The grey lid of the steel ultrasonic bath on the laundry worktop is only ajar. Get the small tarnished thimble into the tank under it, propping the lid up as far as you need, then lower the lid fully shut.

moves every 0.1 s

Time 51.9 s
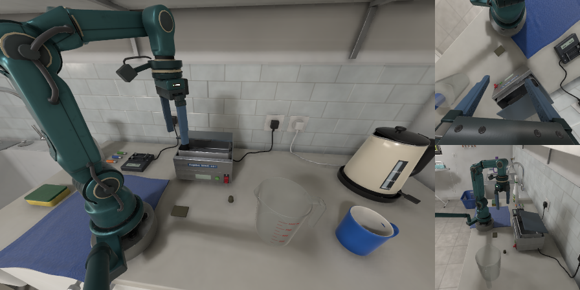C531 R473550337500600500438500578080

R500500500500500500460
R503506503501500499460
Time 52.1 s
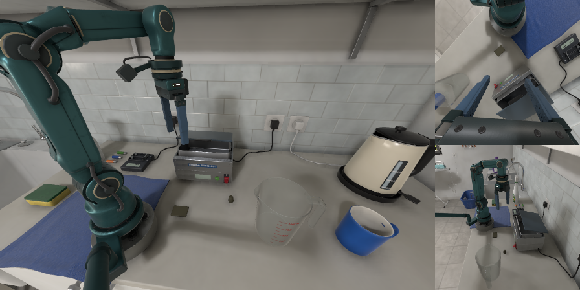C531 R473550337500600500438500578063

R509514508501500498460
R517526515503500496460
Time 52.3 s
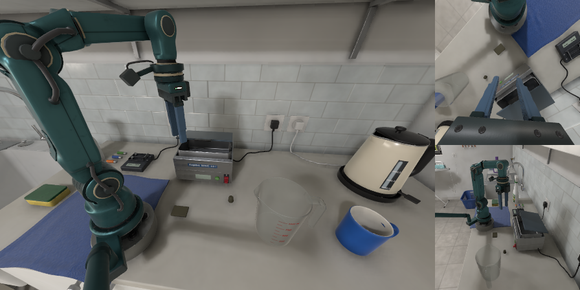C531 R474552339501600501438500578025

R524537522504500495461
R528545527505500493500
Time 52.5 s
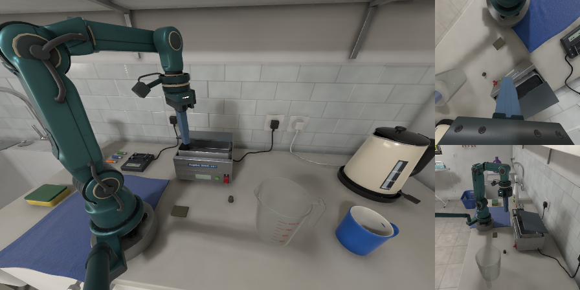C531 R478559342504600503438500578000

R530548530506500492500
R526541531506500492500
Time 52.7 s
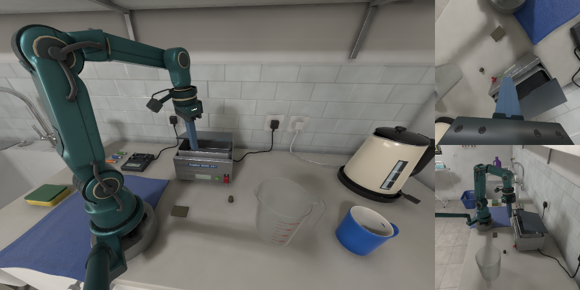C531 R483567347508599506438501578000

R521530530506500493500
R513514526505500495500
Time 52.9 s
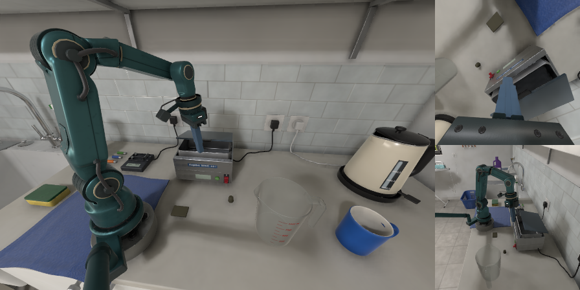C531 R486572352512599509438500578000

R508499521
R504490516
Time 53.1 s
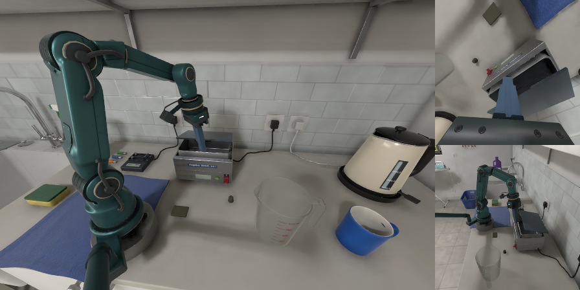C531 R488571355513599510438500578000

R502486514
R501484515
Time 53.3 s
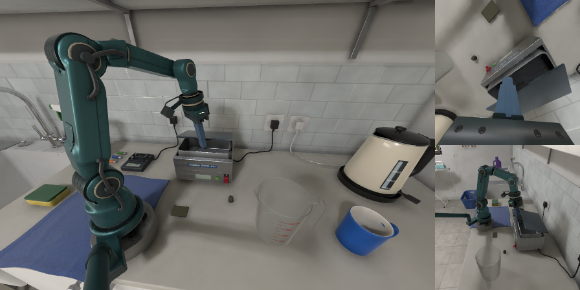C531 R488570357513599511438500578000

R502482518
R502480522
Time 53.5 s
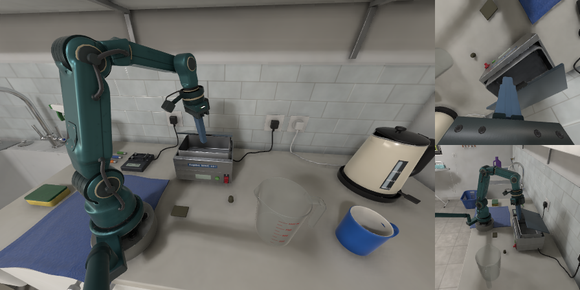C531 R488566361513599511438500578000

R503480526
R504480529
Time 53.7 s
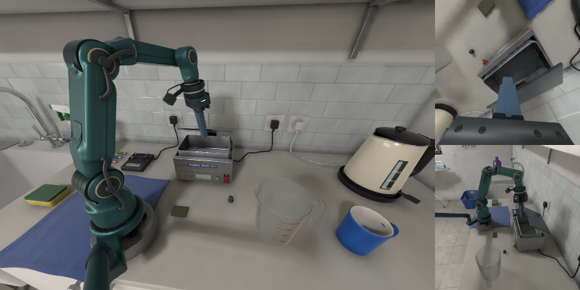C531 R489563364513599511438500578000

R504482531
R504484531
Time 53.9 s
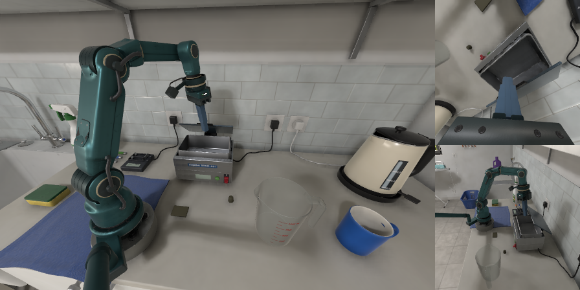C531 R489559370513599510438500578000

R504487529
R503491522
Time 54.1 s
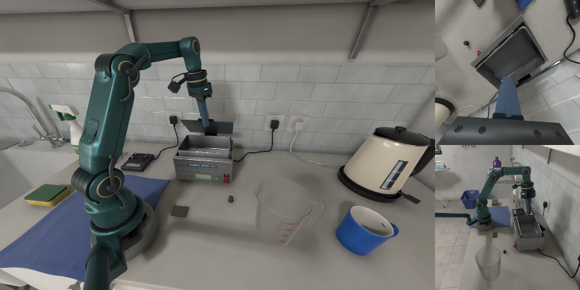C531 R490557375513599510438500578000

R502495513
hold
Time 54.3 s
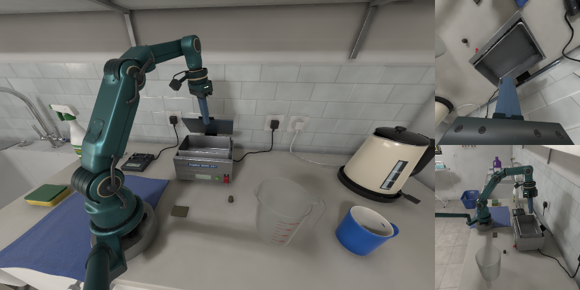C531 R490556377513599511438500578000

R500499502
hold
hold
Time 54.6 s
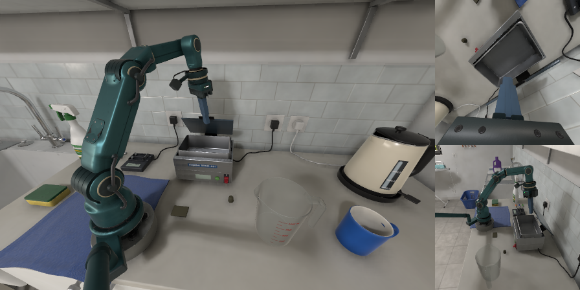C531 R490556377514598511438500578000

R499501489
R499504477500500500540
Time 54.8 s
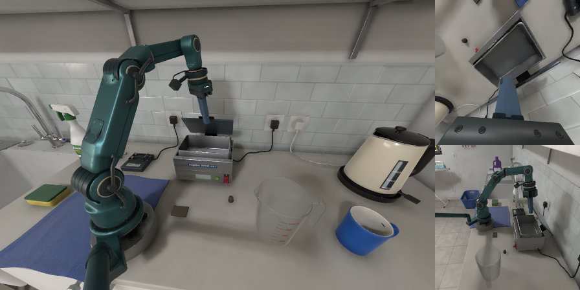C531 R490556375514598511438500578000

R504511461499500501540
R510519452499500501537
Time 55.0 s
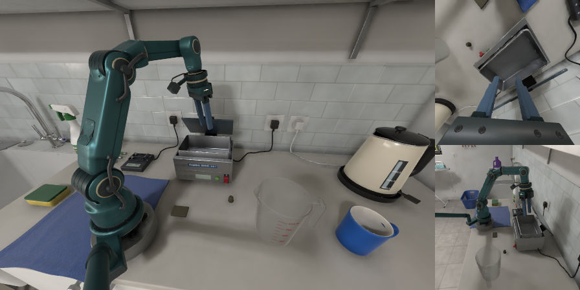C531 R491558369513599511438500578042

R518527447
R522532446499500501500
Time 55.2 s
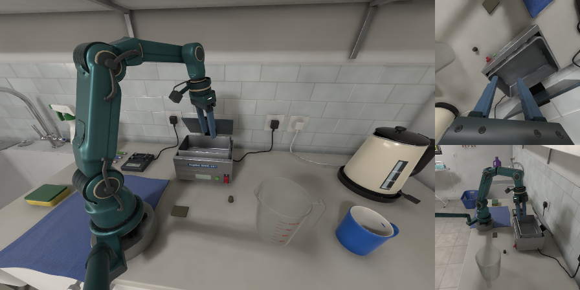C531 R493561362513599511438499578042

R525536447
R527538449
